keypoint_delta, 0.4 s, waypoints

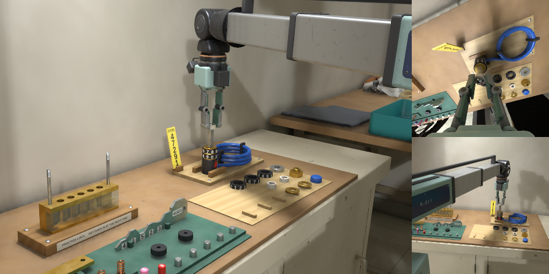R 23 272 1127, 1 100 0, 83 -1 56, 21. Base. Camera 412, 1 27 96, 100 -4 0

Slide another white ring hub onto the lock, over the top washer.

R500505500507500505493500495
